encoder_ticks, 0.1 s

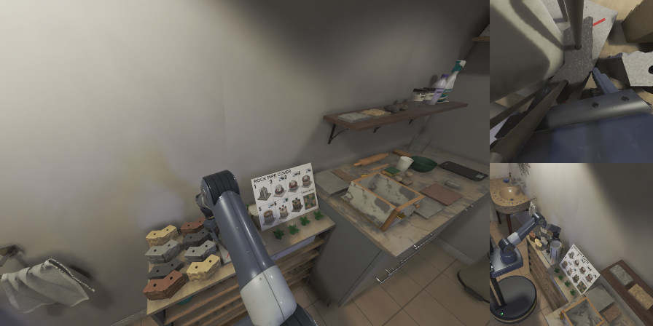R joints -7 68 63 -11 66 -25, 559 18 49, -26 -21 -94, -61 79 -1, 77. Torso joints 582. Base. Camera 23 117 829, 77 -34 -54, -40 -92 0
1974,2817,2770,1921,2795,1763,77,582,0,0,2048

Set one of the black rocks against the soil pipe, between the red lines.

1972,2817,2768,1927,2795,1759,61,583,0,0,2048
